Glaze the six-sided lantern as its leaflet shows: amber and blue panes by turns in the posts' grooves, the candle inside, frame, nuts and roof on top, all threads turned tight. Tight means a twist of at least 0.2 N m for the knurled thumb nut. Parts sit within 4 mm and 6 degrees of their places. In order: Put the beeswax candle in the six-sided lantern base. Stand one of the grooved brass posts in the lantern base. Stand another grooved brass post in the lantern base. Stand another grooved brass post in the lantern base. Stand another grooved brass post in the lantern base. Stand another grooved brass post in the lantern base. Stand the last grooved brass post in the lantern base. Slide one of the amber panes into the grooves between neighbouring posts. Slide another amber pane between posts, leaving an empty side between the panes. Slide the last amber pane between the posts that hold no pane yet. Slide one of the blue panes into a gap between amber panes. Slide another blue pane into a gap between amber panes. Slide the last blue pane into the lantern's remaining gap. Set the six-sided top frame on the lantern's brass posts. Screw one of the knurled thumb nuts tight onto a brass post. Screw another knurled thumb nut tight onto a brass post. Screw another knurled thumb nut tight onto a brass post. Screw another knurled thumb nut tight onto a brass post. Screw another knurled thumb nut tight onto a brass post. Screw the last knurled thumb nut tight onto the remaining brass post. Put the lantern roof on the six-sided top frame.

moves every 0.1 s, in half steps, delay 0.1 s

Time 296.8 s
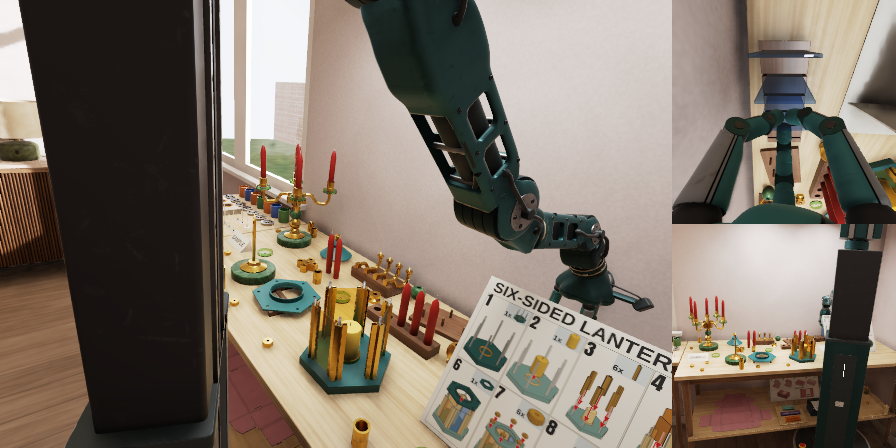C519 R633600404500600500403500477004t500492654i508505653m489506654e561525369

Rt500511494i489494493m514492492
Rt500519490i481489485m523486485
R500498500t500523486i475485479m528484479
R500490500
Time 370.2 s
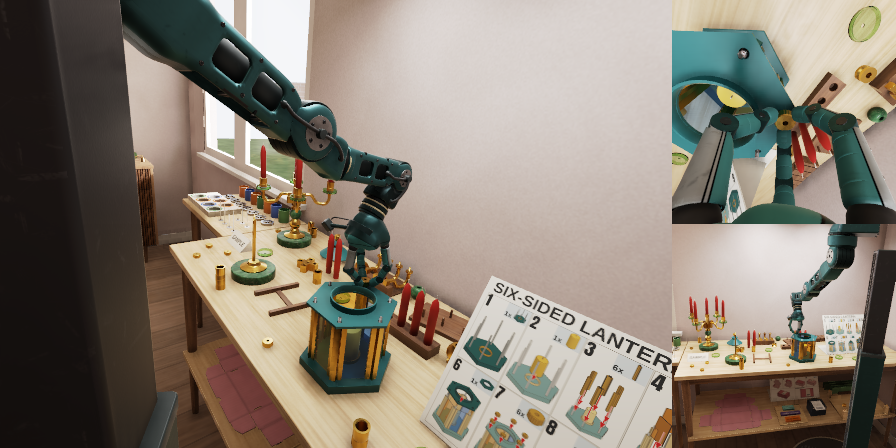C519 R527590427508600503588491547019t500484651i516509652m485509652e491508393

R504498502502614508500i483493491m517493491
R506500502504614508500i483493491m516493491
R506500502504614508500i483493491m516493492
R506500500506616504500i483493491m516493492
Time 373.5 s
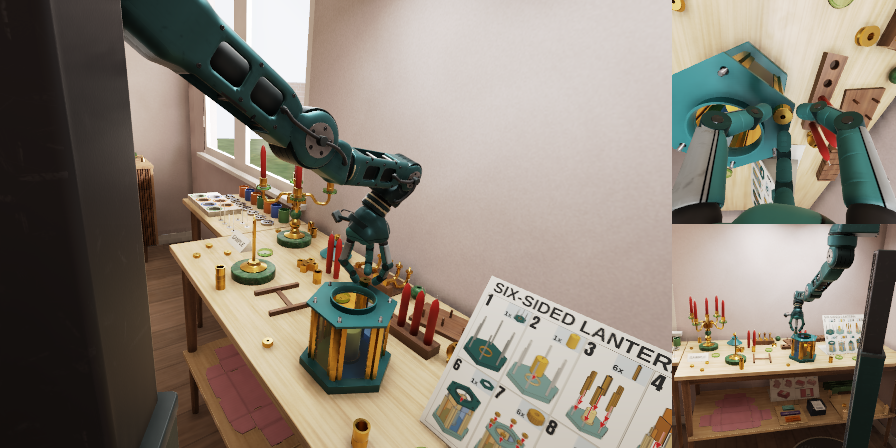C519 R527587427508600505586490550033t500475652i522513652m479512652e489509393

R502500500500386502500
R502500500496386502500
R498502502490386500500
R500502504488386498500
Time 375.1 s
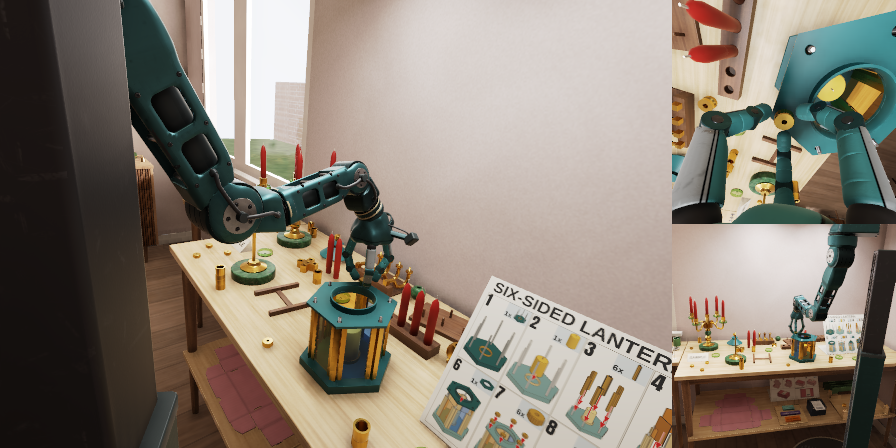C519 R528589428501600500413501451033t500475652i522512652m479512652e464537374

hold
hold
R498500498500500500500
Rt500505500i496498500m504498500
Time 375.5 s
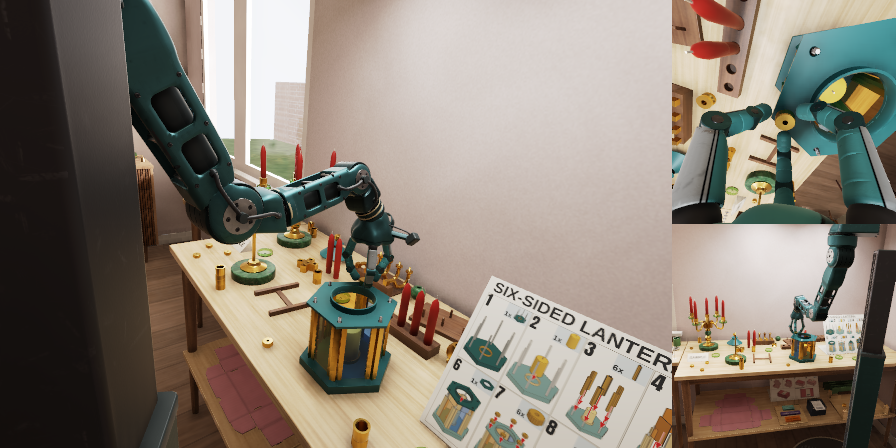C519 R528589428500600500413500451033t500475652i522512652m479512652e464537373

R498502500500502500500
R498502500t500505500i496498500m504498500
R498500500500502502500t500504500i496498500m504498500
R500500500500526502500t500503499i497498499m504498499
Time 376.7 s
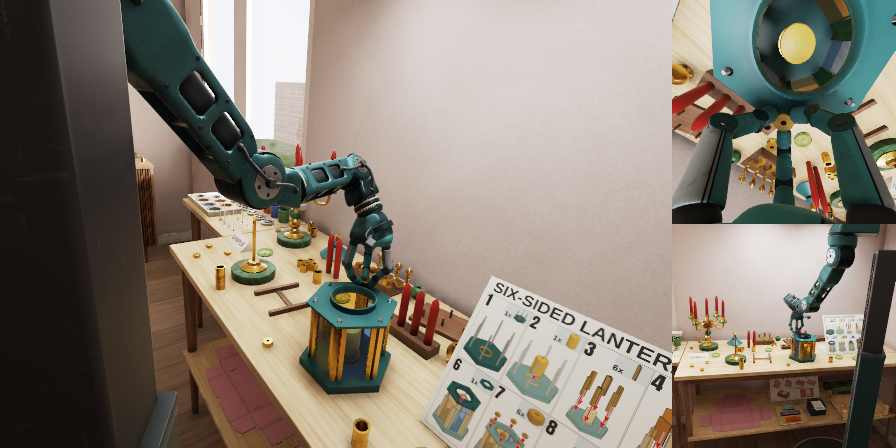C519 R527590428500600501435499576018t500483651i515508651m484509652e475522392

R502496500506614502500
R502496498510614502500
R502494498512614500500
R500494498512614498500
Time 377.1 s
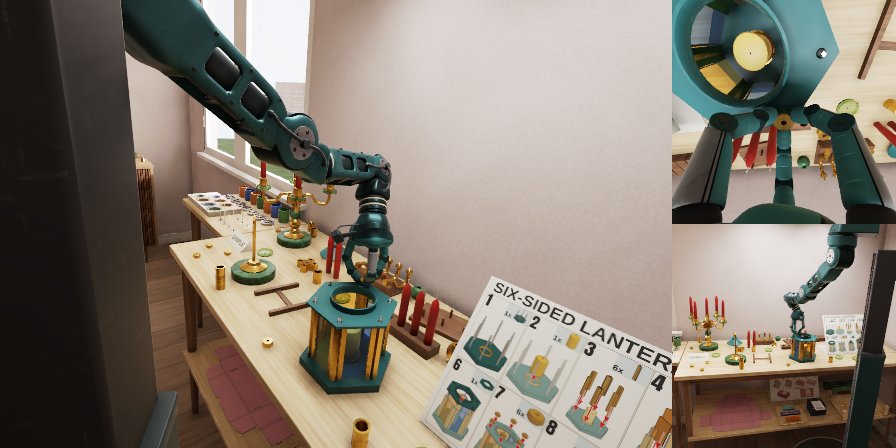C519 R527590428502600505512494599018t500483651i515509651m484509652e485510396

R500494500510616498500
R502494500506616500500
R502494500502616502500
R502496500500616506500
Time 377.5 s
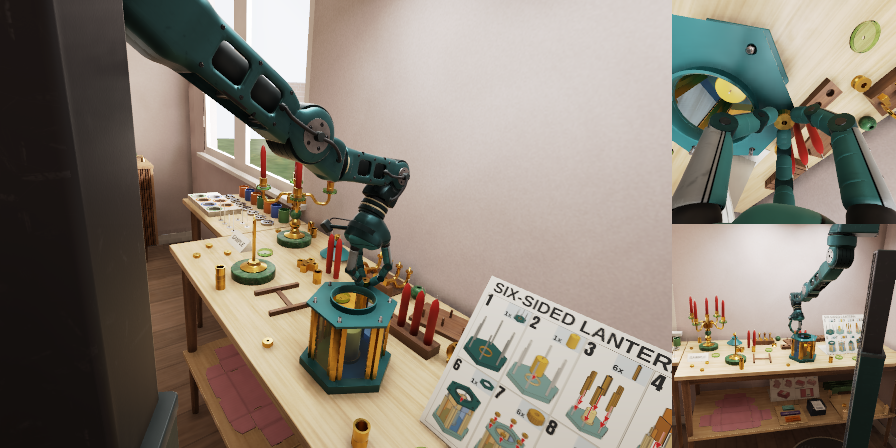C519 R527589428508600505582490556019t500483651i515509651m484509652e490509393

R504496500502614508500i482490490
R504498500504614510500
R504498498506616510500
R504498498506616506500
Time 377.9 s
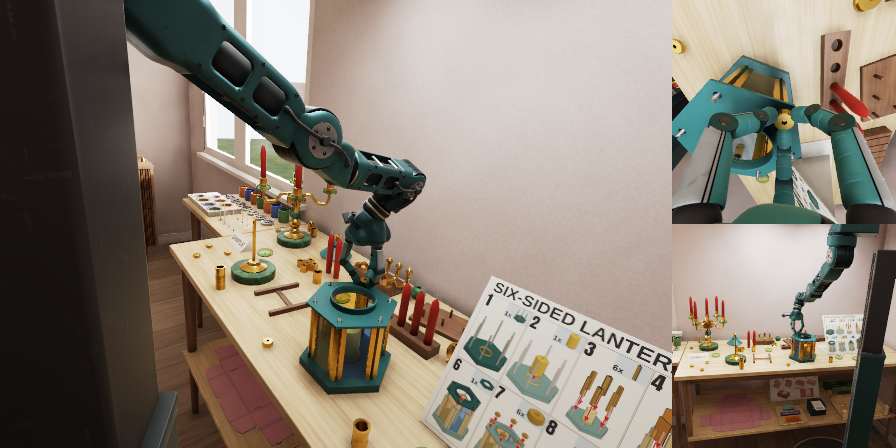C519 R527589428504600498597496477018t500483651i515509651m484509652e490514386

R504498498506616502500
R502498498506616500500t500513494i483491490m518490489
R500498498506616500500
R500498498504616498500i484491491
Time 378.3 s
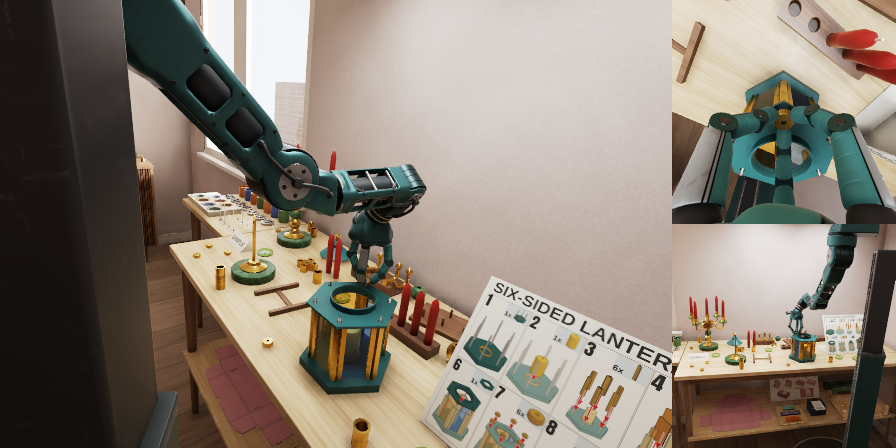C519 R527590428500600498548499412018t500482652i515509651m484509652e479529375

R500498498502616498500
R500498498502616498500i485492491m517490490
R500498498502616496500t500513494i485492492
R500496500502590496500i486492492m516490490
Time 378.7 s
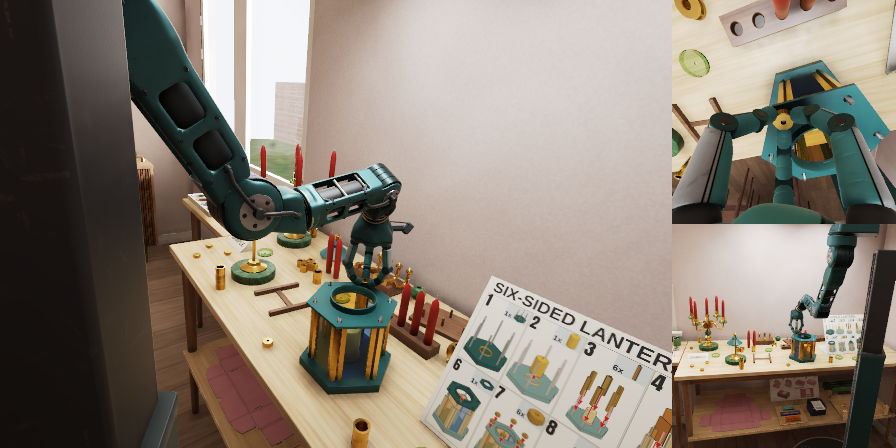C519 R527590428499600499466498406018t500482652i515508651m484509652e468536372

R500496500502544496500
R500496500502512498500
Rt500510495i488494494m514492492
Rt500508496i491495495m511493494
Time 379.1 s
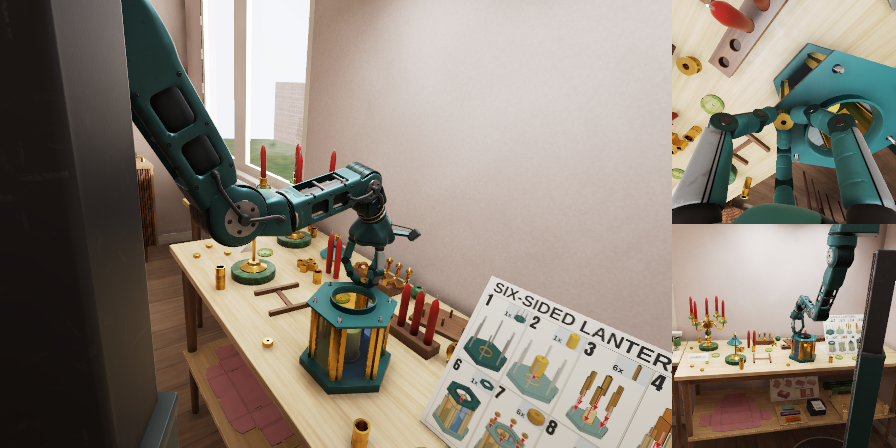C519 R527590428499600500439499421019t500482652i515509651m484509652e466537372

Rt500504498i495497498m506496497
R500498500500498498500t500501500i499500500m501500500
R500496498500474498500t500499500i501500500m499500500
R500492498500430500500t500499500m499500500
R500490498500400502500t500498499i501501499m499501499
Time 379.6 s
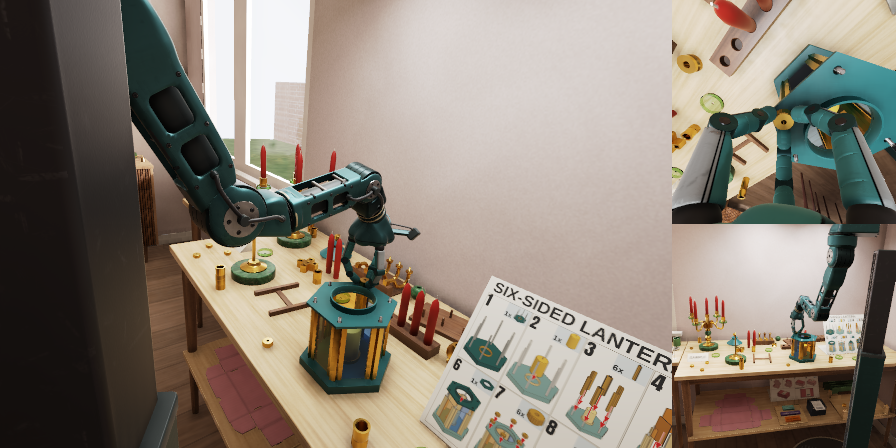C519 R527589427500600499451500413022t500480653i516509652m483510652e468537371

R500490500500388502500t500499499i502501500m498501500
R502494500500386500500t500498500i503502500m498501500
R502496502502386500500t500498500m498501500
R500498502500386502500t500498500i503501500m498501500
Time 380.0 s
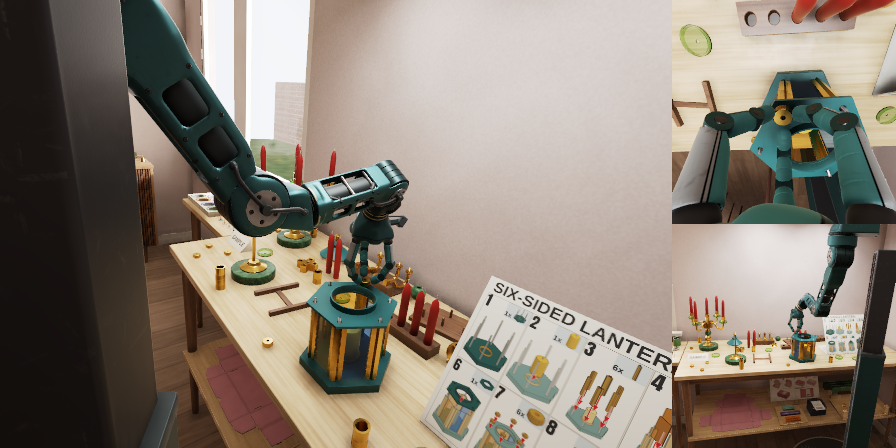C519 R527587427501600499530499405026t500478652i518510651m481511652e479530375

R500500502498386500500i502501501
R500498502498386498500
R500498500496386496500t500499501i501501501
R498496500496386492500
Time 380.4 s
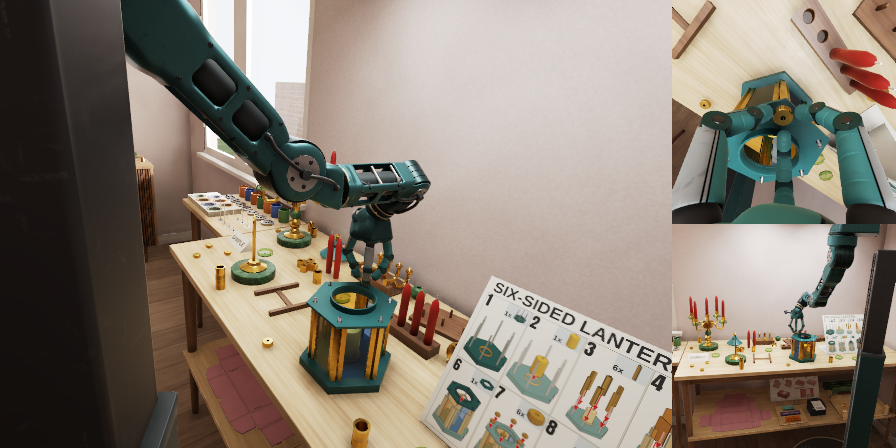C519 R527587428502600500591498459030t500476652i521512652m480512652e490516385

R496496500498386490500
R496498500500386492500
R498498500498386494500
R500498500498386498500
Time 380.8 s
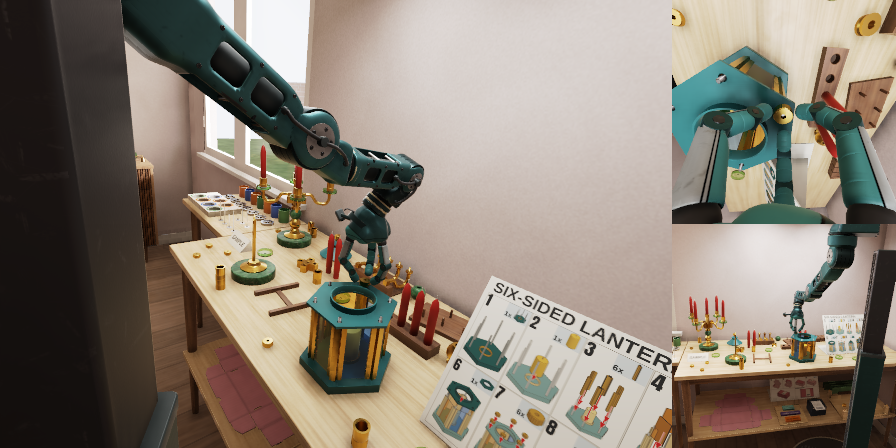C519 R527587427508600504591491540031t500476653i521512653m480512652e490509393

R502500500500386502500
R502502500500386502500
R500502502494386502500
R498502502490386500500
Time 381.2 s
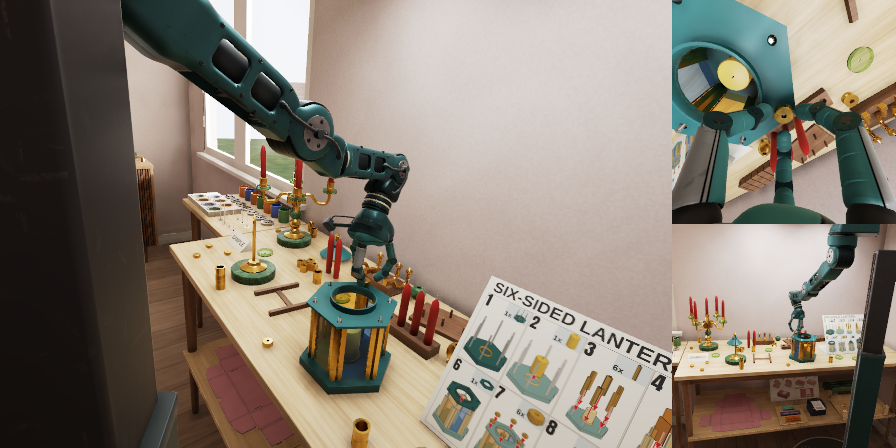C519 R528587427502600508531492595031t500476653i521512653m480512652e485511396

R498500504488386498500
R498502502490386496500
R498502502496386496500
R498502498498388498500
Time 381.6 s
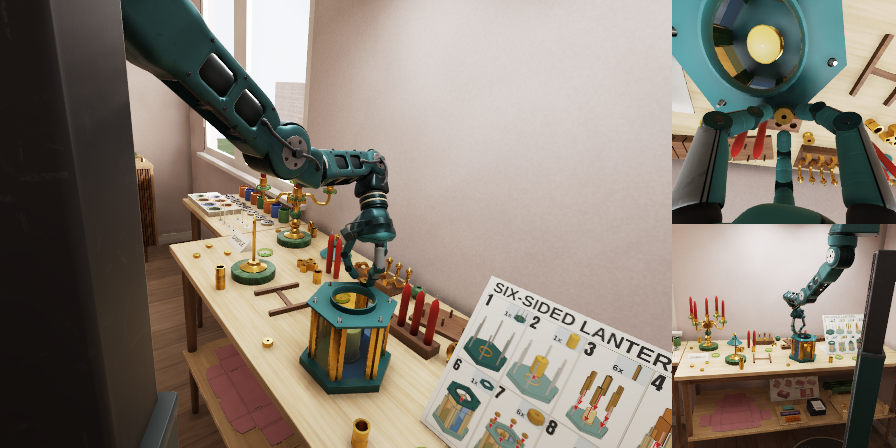C519 R527587428499600501450499586031t500476653i521512653m480512652e475523392

R500500498500386498500
R500502498500386498500
R498508498500386498500
R498510498502386500500
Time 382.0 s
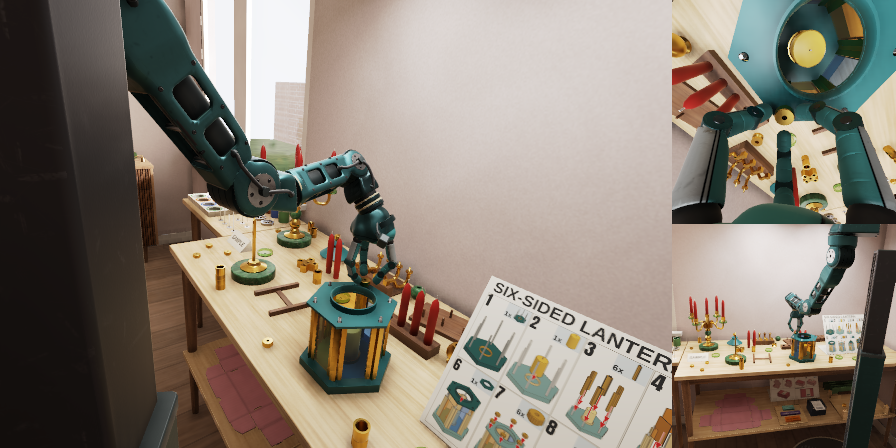C519 R527588428500600499402500520031t500476653i521512653m480512652e466534380

R500510500502386500500
R502508498502412500500
R502506498502456500500
R500502500
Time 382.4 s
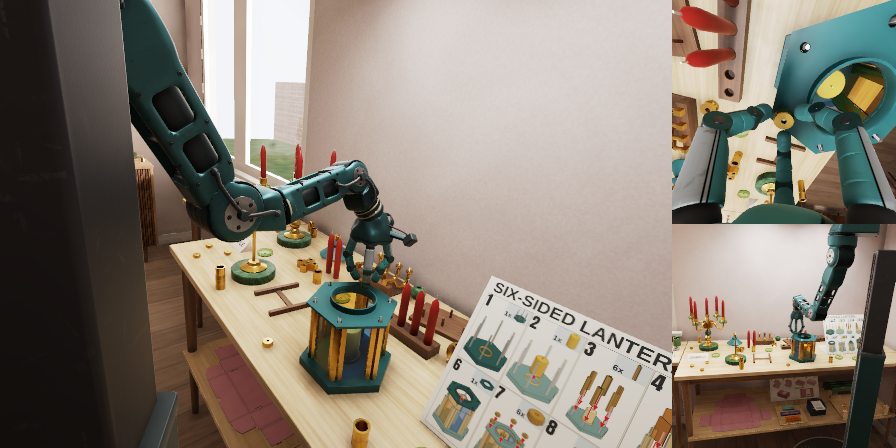C519 R527589428500600500412500452031t500476653i520512652m480512652e464537374

hold
hold
hold
hold
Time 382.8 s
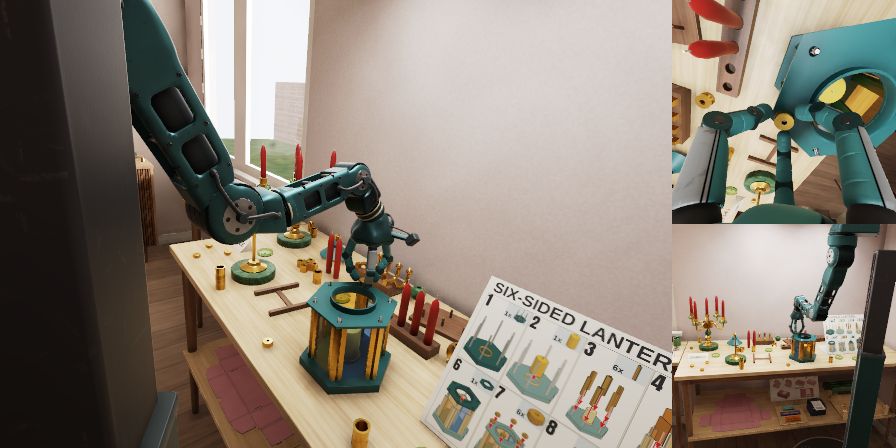C519 R527589428500600500413500451031t500476653i520512652m480512652e464537374

R498502498i501501500
hold
R498500498
Ri502501501
Ri503501501
Rt500504500i499500501m501499501
R500502500500502500500t500506500i497498501m503498501
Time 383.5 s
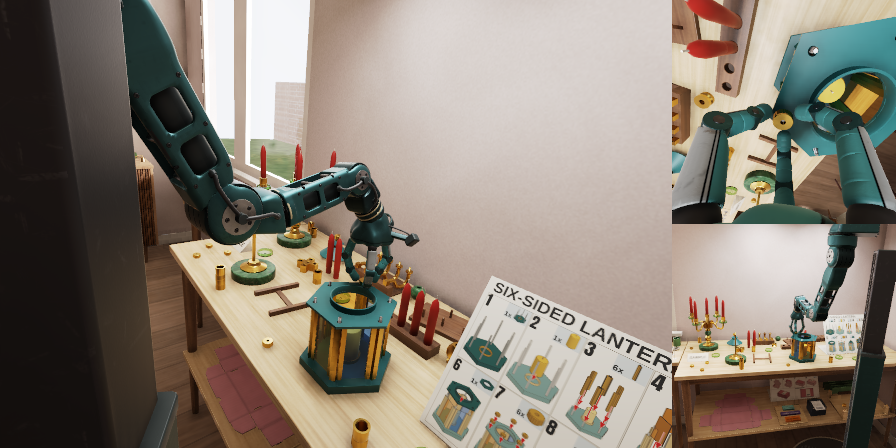C519 R527589427500600500413500451030t500476653i520512652m480512652e464537373

Rt500506499i496498500m504498500
R500500500500502500500t500502500i498499500
R498500500500510500500t500504498i495497497m505497497
R498500500500546500500t500510495i489494494m511493494
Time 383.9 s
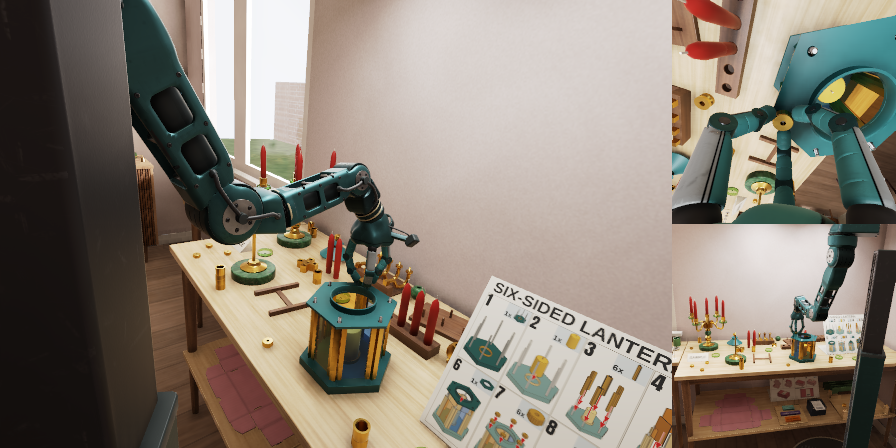C519 R527590427500600500411500454022t500480653i516509652m483510652e464537374

R498500500500586500500
R500498500500608500500t500512495i490494495m512493494
R500498502500612500500t500513494i488493493m515491492
R500498502498614500500t500515493i486492492m517490490
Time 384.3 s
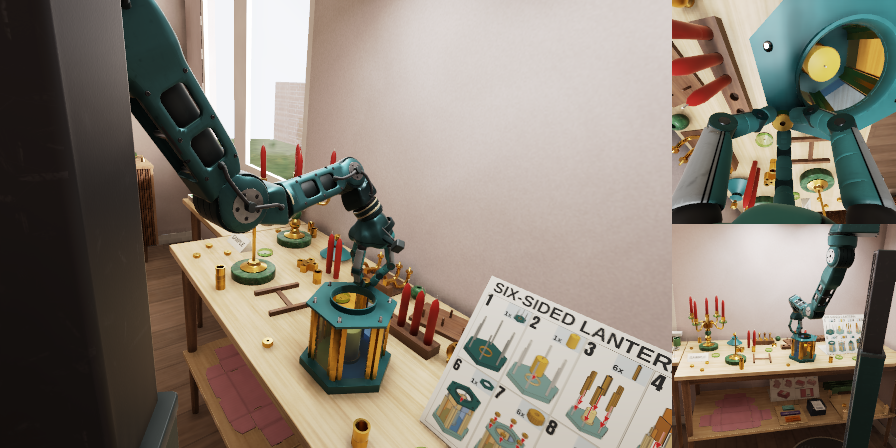C519 R527590427499600501403499523019t500482652i514508651m484509651e467533381

R500498502498614500500i485491491m518489490
R502498500500614500500t500515492m517489490
R502496500502614500500
R502496500506614502500
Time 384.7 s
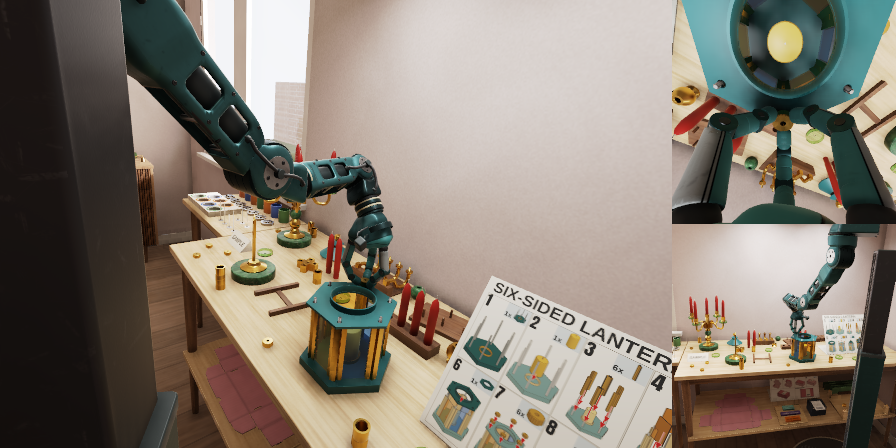C519 R527590428500600501452499588018t500482652i514508651m484509651e476521393

R502496498508614502500
R502494498512614502500
R502494496512614500500
R500494496510616498500
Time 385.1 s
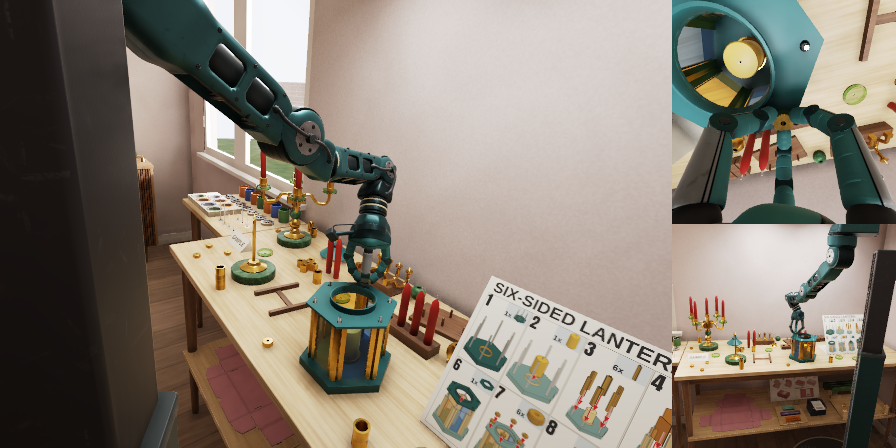C519 R527590428503600507533492594018t500483651i514508651m484509652e486509396

R500494498506616498500
R502494498504614500500
R502496498502614502500
R502496498500614506500
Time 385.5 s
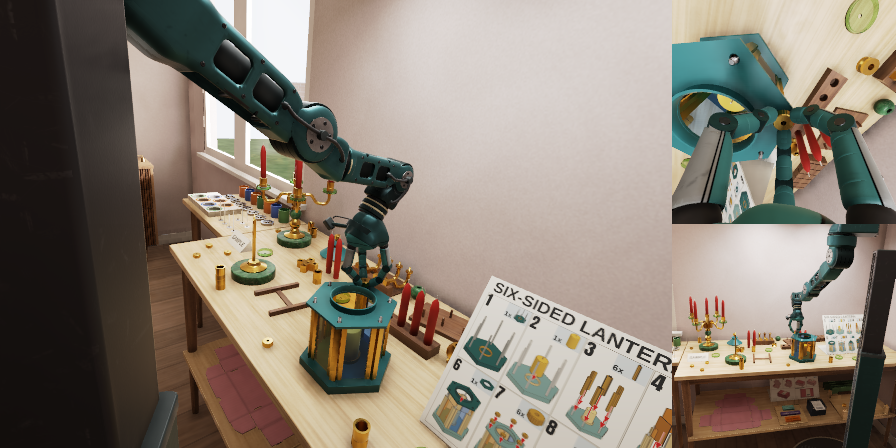C519 R527590428509600503592491539018t500483651i514508651m484509652e490509392

R502496498502616510500
R502498496504616510500
R502498496506616510500
R500498496506616506500
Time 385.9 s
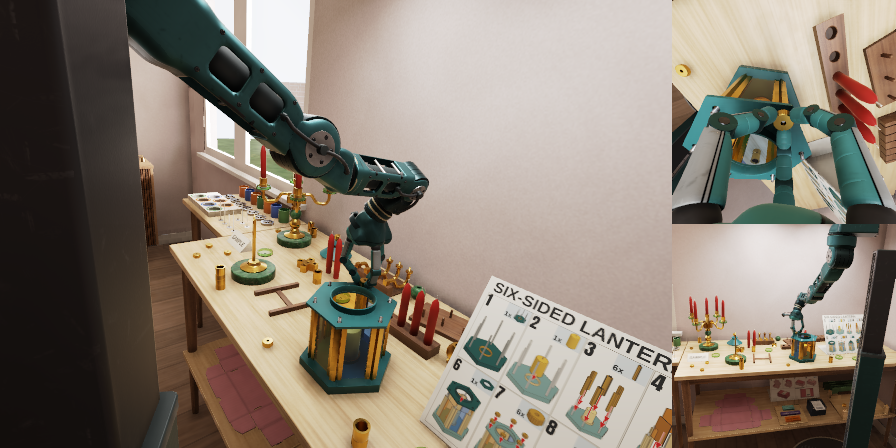C519 R527590428502600498590497457018t500482651i514508651m484509652e489516384

R500498496506616502500
R498498496504616498500
R498496496504616498500
R498496496504616498500
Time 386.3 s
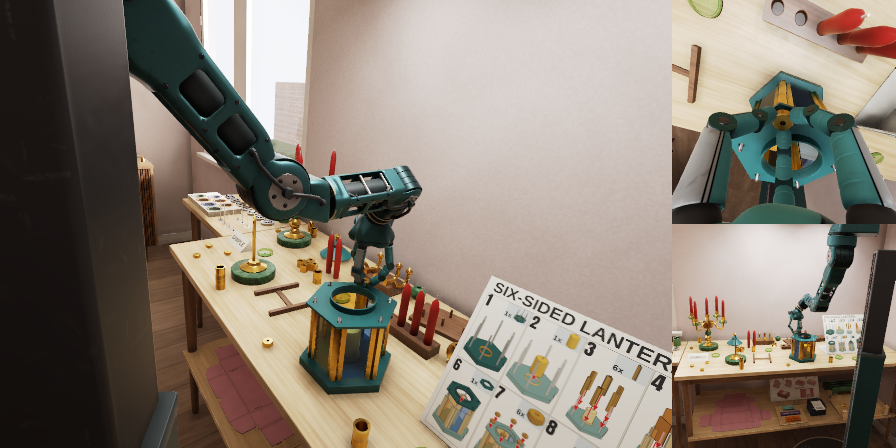C519 R527590428500600498528498404018t500482652i514508651m484509651e478530375

R496496498502616498500t500515493i485491491m516489490
R496496498502614496500m516489490
R498496498502606496500i486491491m516489490
R498496500504568496500i486491491m516489490
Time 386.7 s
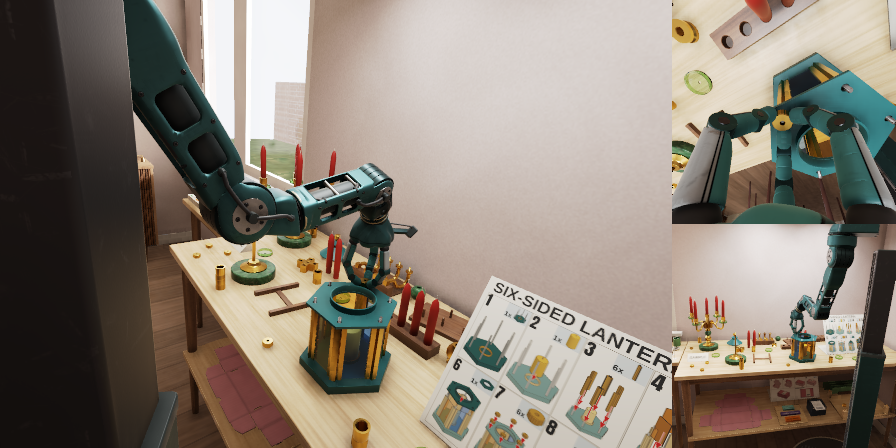C519 R527590427499600499449498414018t500481652i514508651m484509651e467537372

R498496500502526496500i486491492m516489490
Ri486491492m516489490
Rt500516492i486490491m516488490
Rt500512495i489493494m512491493
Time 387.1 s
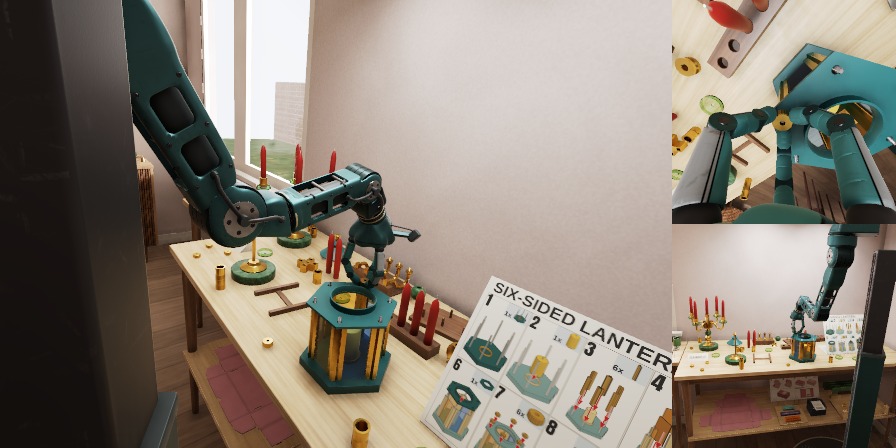C519 R527590427500600499439499421018t500482652i514508651m484509651e466537371

Rt500504498i496497498m504497498
R498496500502490500500t500499500i501500500m499500500
R498492500500454500500t500499500
R500490500500414500500t500499500i501501500m499501500
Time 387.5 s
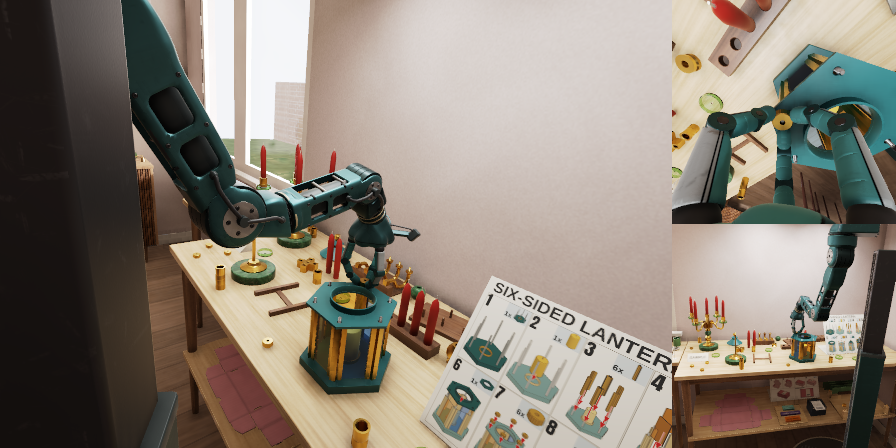C519 R527589427500600499451499413022t500479653i515509651m483510652e467537371

R500490500500394500500t500499500i502501500m498501500
R502490500502388500500t500498499i502501499
R502494500500386502500m498501500
R502498502500388502500t500499500i502501500m498501500
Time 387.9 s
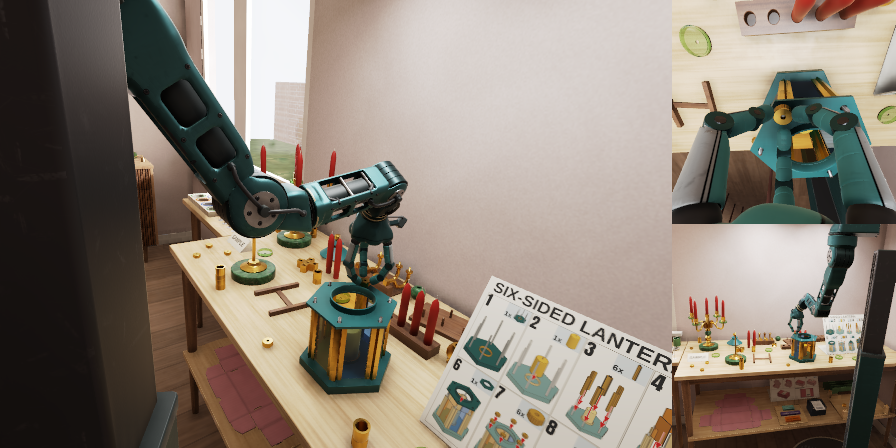C519 R527588427500600499529499404026t500477652i517510651m482511652e477531374

R502500502500388500500i503502501
R502498500498388500500t500499501i503502502m498501501
R500498500496386496500
R498498502496388494500
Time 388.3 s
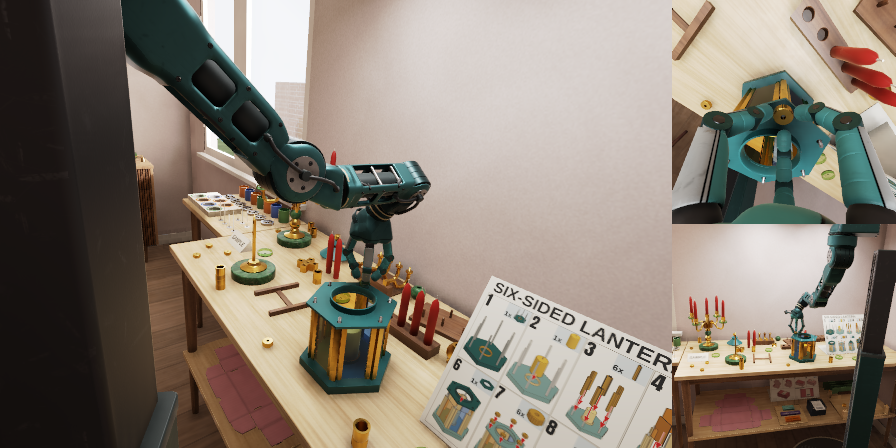C519 R527588427503600499590497457031t500476653i520512652m480512652e488518383

R496498502498388492500
R498496502500388490500
R498498498500388492500
R498498498500388496500
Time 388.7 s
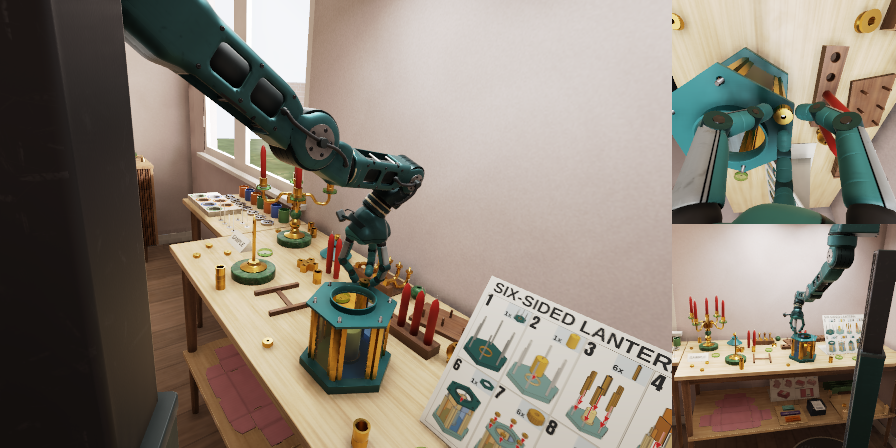C519 R527587427508600504592491537031t500476653i521512652m479512653e490510391

R500498500500386500500
R502500500500388502500
R500504502496388502500
R500510502492388500500
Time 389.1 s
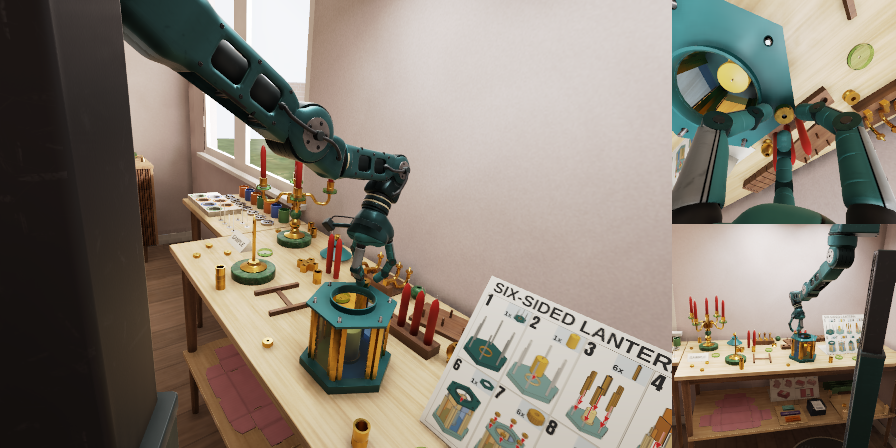C519 R527588427502600508535492593031t500476653i521512652m479512653e487510395

R500512504490388498500
R498510502488396498500
R498506500492432498500
hold
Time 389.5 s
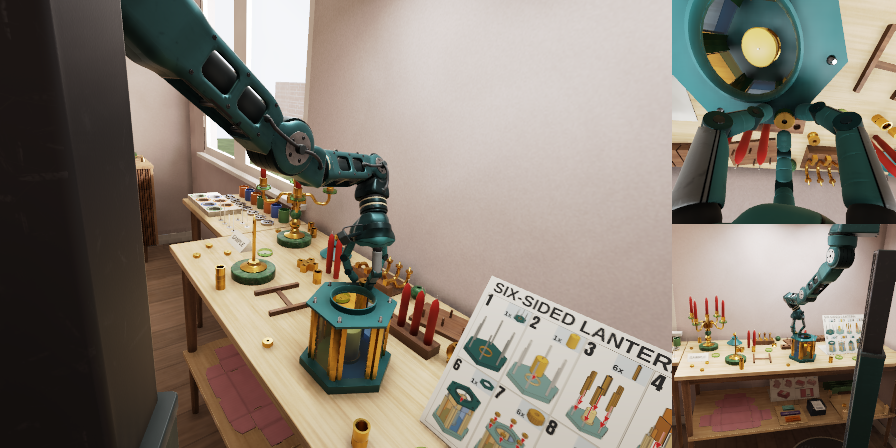C519 R527589427499600501467499594031t500476653i521512652m479512653e479517395

R500502500500496498500
hold
Rt500503500i498499500m503498500
R500500502500502500500t500505500i496498500m505497500
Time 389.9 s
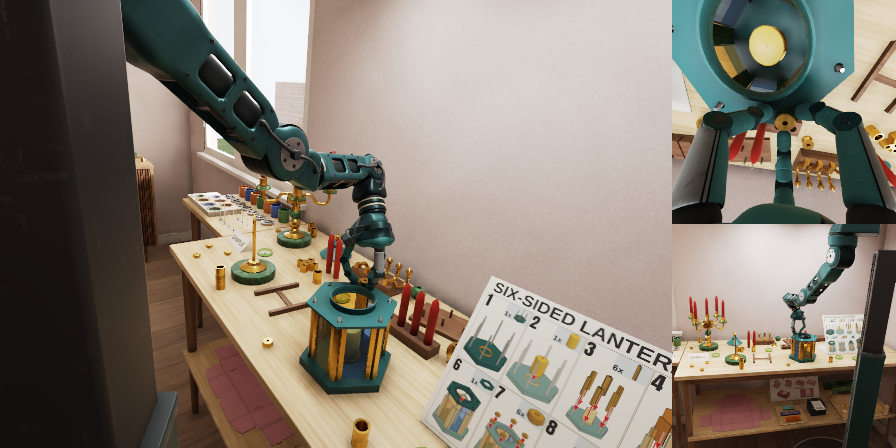C519 R527590427500600501465499594030t500476653i520512652m480512653e478517395

Rt500506500i496497500
R500498502502502500500t500502500i498499500m501499500
R500500500502510500500t500504498i495497497m506497497
R500500498504546500500t500507496i491495495m510494494
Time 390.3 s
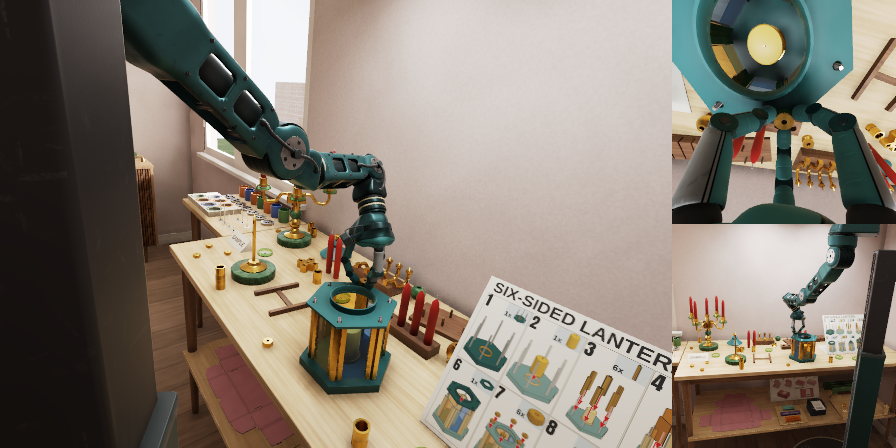C519 R527590428500600502468498595022t500481652i517510652m483510653e479517395

R500498500508584500500t500506497i493496496m508495496
R500496498510606500500t500507496i490494495m511494494
R500496498512612498500t500510495i487492493m514492492
R500496500508614498500t500512495i484491492m516490491
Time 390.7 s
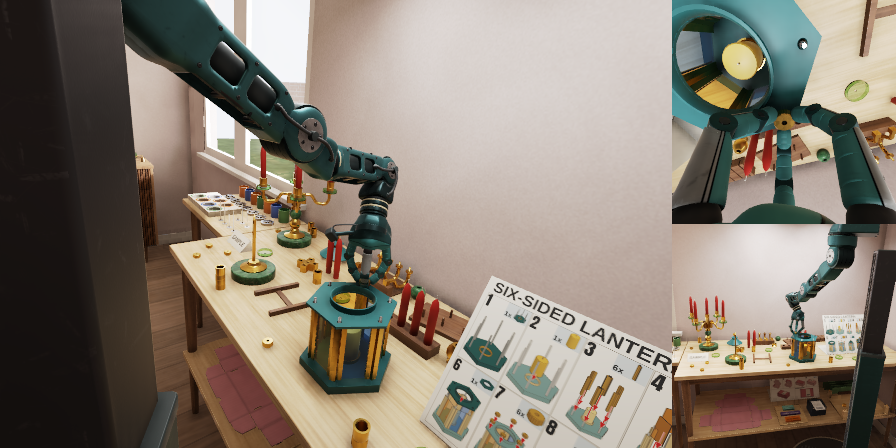C519 R527590427504600507537492592019t500483651i516509651m484509652e487509396

R500494500506612498500t500513494i482490490m518490490
R500494500502612500500t500513494i482489489m519489489
R502496502500612504500
R502496502500614508500
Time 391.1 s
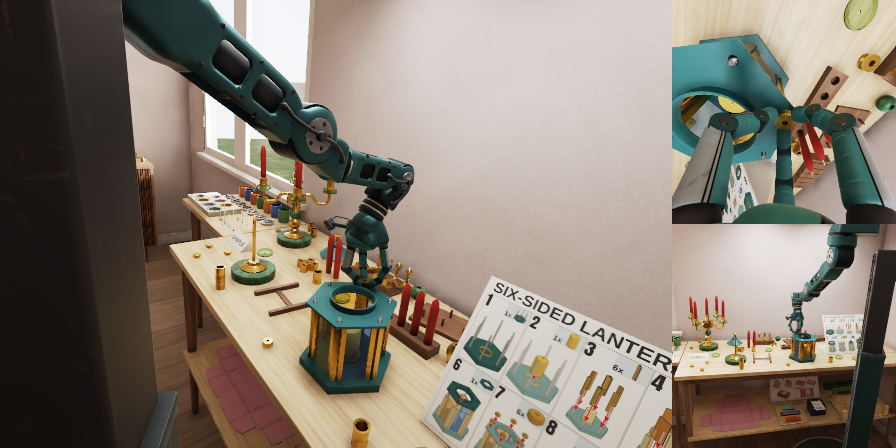C519 R527590428508600503593491535018t500483651i516509652m485509652e491508392

R504496500502614510500
R504498500504612510500t500512494i483490490m518490490
R504498498504612508500
R502498498504614504500
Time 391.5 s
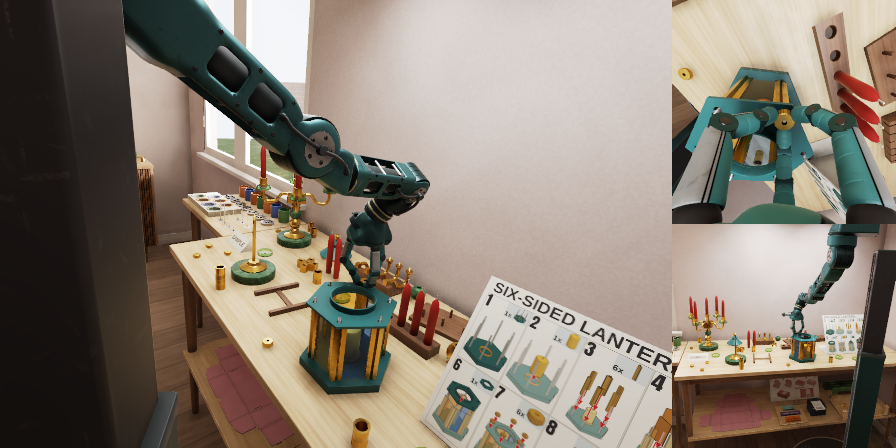C519 R527590428501600499589498455018t500483651i516509652m485509652e489517384

R502498498504614502500
R502498498504614500500
R500498498502614498500m516491491
R500498500500614498500
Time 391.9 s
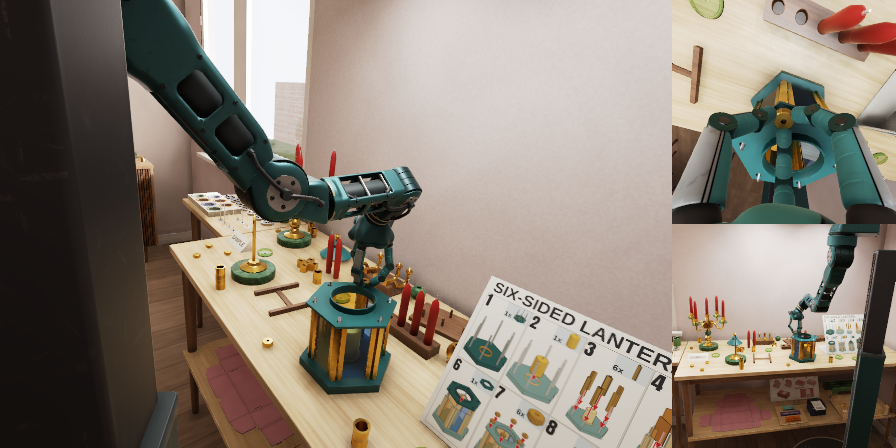C519 R527590427499600499527500404018t500481652i515509651m486508651e477531374

R502498500500614498500
R502498500500614498500
R502498500502606498500
R500498502502568498500t500516493i487491492m517490490
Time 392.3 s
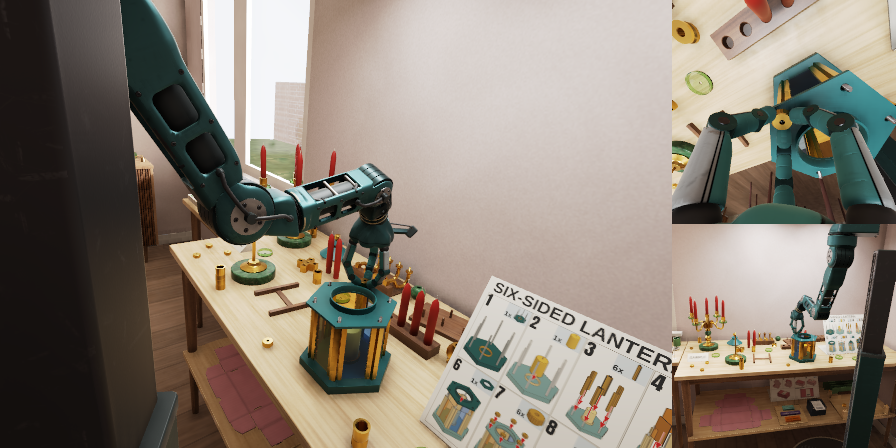C519 R527590427499600500449499414019t500481652i514508651m484509652e467537371

Rt500515493i488491493m517489490
Ri486490492m517489490
Ri486490492m516489490
Rt500510495i489492494m512492493
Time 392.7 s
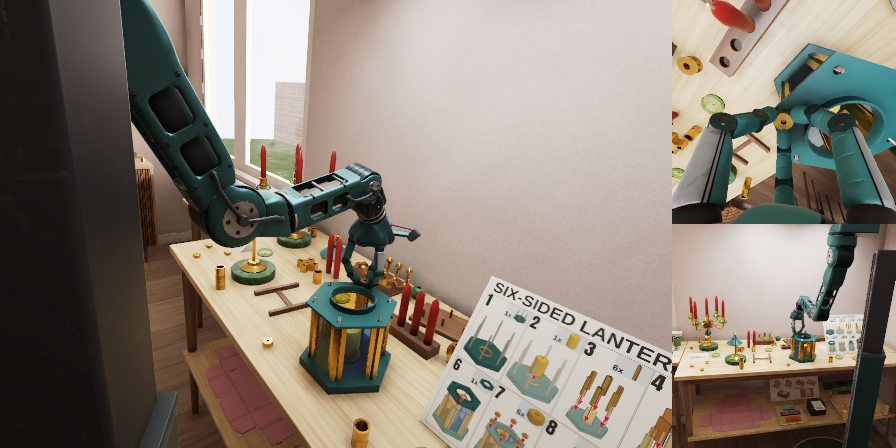C519 R527590428500600500440500420019t500482652i515509651m485509652e466537371

Rt500503498i496497498m504497498
R500498500500492500500t500499500i501500500m499500500
R500496500500458500500t500499500i501501500
R498494498500422500500t500499500i501501500m499501500
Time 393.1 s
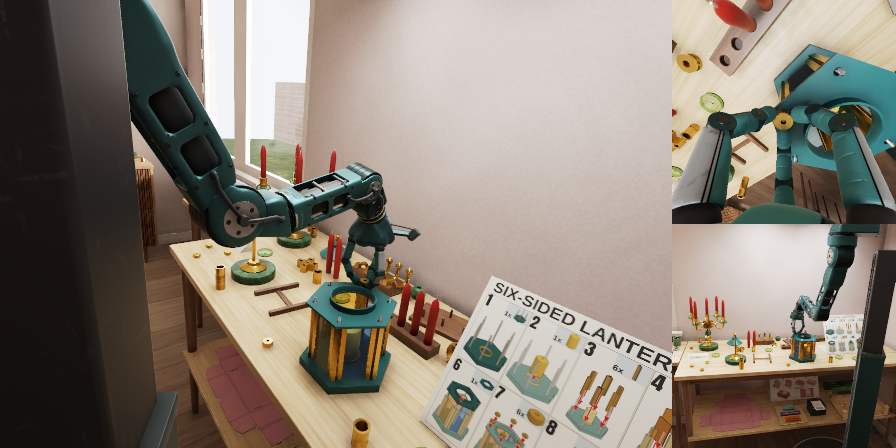C519 R527589428500600500451500413023t500480652i517510652m483510653e467537371

R500492498500404500500t500498500i502501500m498501500
R500492500500400500500t500497500m497501500
R500496500500398500500
R500500500500398502500i502501500m498501500
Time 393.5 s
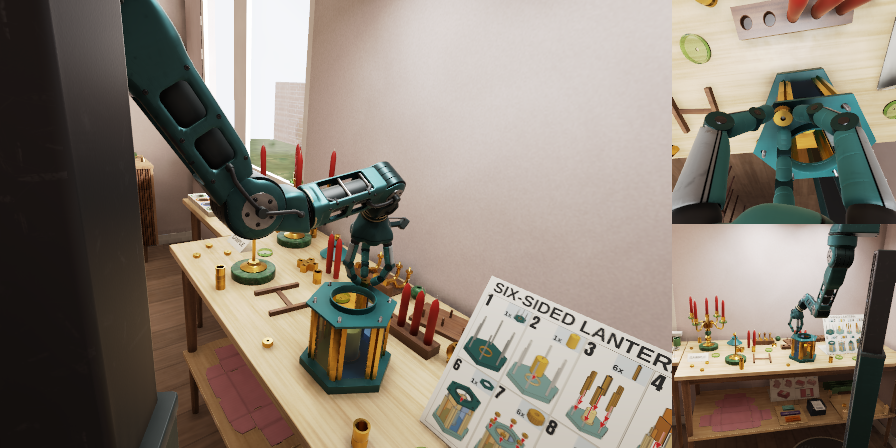C519 R527588427501600500521500402027t500477652i518511652m481511653e475532373

R502504500500398502500t500499500
R502508502500398500500i502501500m499501500
R500508500500404500500
R500508500500412502500
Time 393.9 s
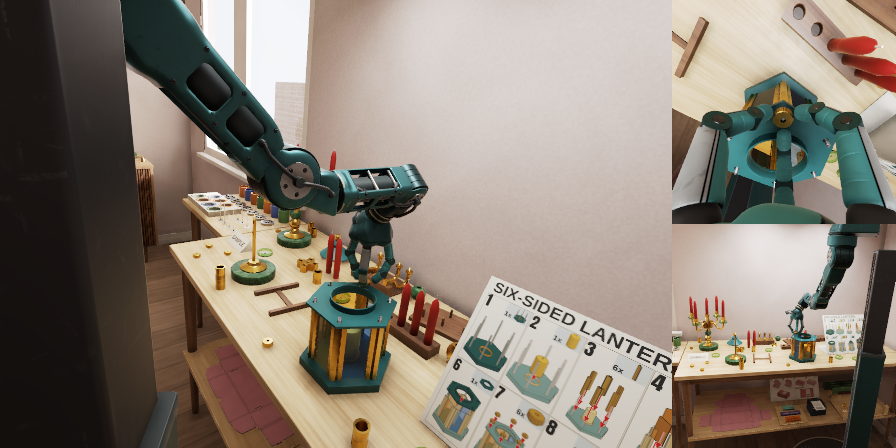C519 R527589428501600500581499442029t500476652i520512652m481511652e487521381

R500506500500438502500m497502501
R498502500500470500500
Rm499501500
hold
